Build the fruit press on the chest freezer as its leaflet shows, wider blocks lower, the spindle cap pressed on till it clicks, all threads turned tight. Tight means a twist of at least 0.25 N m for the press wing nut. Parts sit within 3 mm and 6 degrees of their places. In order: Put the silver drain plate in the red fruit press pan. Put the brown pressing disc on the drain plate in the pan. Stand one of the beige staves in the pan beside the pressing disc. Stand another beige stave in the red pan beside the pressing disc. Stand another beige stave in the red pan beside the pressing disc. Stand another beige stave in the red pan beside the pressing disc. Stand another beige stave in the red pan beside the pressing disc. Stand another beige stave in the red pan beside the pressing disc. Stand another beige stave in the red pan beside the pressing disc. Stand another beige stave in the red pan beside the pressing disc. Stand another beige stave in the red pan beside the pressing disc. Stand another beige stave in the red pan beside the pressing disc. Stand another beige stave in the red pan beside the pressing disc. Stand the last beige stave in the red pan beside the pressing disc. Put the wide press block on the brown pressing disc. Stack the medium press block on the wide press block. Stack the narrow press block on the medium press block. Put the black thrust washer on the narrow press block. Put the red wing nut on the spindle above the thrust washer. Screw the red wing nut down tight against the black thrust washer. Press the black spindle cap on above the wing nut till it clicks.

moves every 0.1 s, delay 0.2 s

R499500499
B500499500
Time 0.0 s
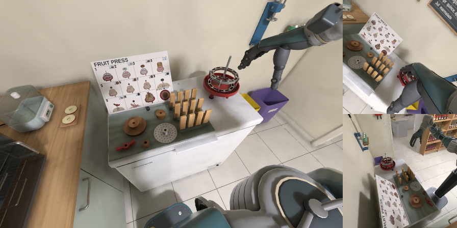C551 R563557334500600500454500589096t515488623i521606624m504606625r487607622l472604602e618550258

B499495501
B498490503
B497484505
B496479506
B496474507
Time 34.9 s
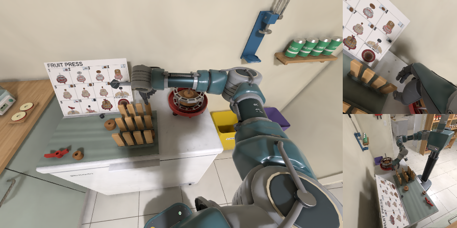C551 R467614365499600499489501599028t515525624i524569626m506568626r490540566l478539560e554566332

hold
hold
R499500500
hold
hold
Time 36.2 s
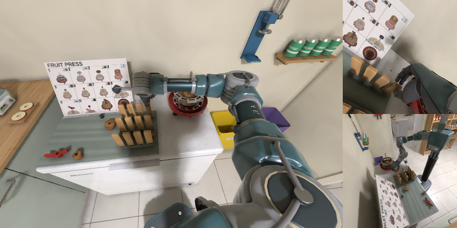C551 R467621366499600499488501599013t515531624i524560625m506560625r490540566l478539560e554570332

Rt500499500m500499499
Rt500507498i499497499m500497498r500500499
Rt501514495i499495498m499494497r500500497l501500497
Rt502520493i498493497m499492496
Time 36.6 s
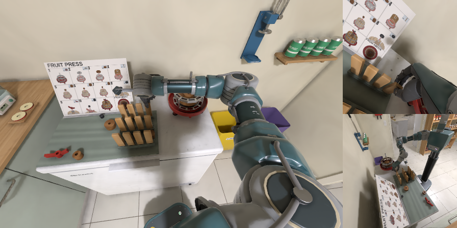C551 R467621366499600499489501599010t515531625i524556626m507556626r490540566l478539560e554570332

Rt502518494r500500497
Ri498492497m500491496r500500498l501499498
Rl501499498
hold
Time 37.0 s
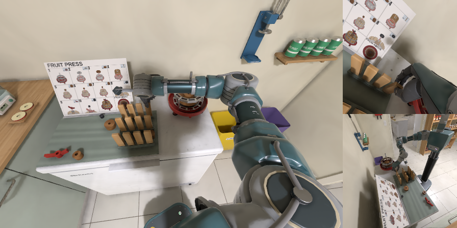C551 R467621366499600499489501599007t515534624i523556625m506556625r490540563l479539557e554570332

hold
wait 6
R499484498
R499470498
R499465498
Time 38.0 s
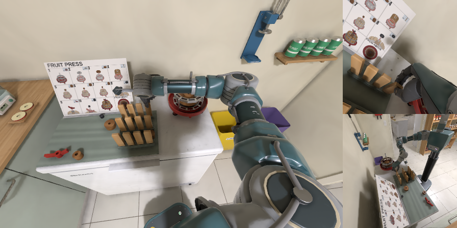C551 R467621366499600499489501599007t515534624i523556625m507556625r490540562l479538555e554569332

R500471498
R499482499e501491501
Re499493501
hold
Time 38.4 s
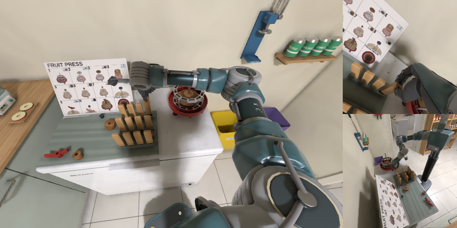C551 R467608366499600499488501599007t515534624i523556625m507556625r490540562l479538555e554564333

hold
R501485500501501500500
R505471504501503500500
R514459514500509500500
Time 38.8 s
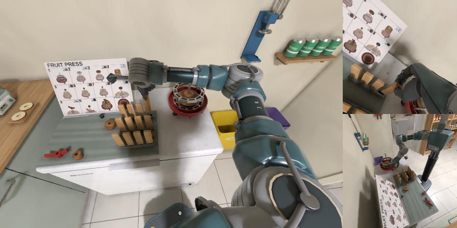C551 R467607366499600499489501599007t515534624i523556625m507556625r490540562l479538555e553562333

R525454525500515500500
R536456532500521500500
R544463535500525500500
R551470535500528500500e510485497
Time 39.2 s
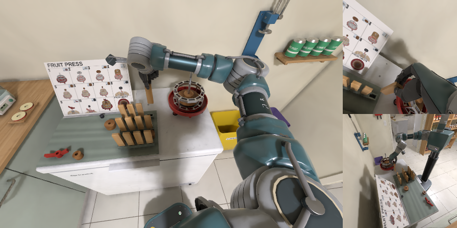C551 R475590374499600500505500600007t515534624i523556625m507556625r490540562l479538555e556555333

R555475533501529499500e509484497
R559481530501529499500
R561487526500529499500
R565493521500527499500
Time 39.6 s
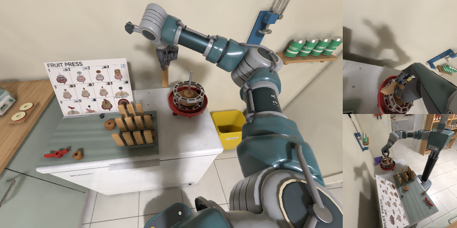C551 R497577389499600500545501590007t515534624i523556625m507556625r490540562l479538555e560549331

R565499517501524499500e518499494
R563509511501519499500e525502490
R555517506500513499500
R536523502500506499500
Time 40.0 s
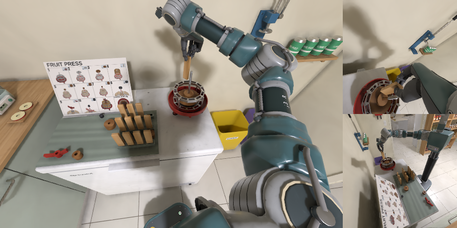C551 R524576399499600500575501566007t515534624i523556625m507556625r490540562l479538555e569549328

R516522499
R504513498
hold
hold
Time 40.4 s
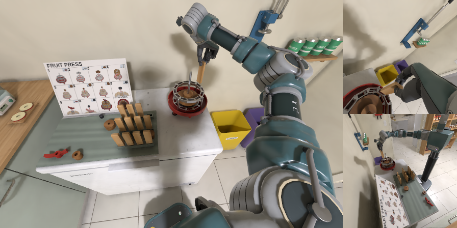C551 R537586400500600499580500560007t515534624i523556625m507556625r490540562l479538555e574553325

hold
hold
hold
hold
R499501499
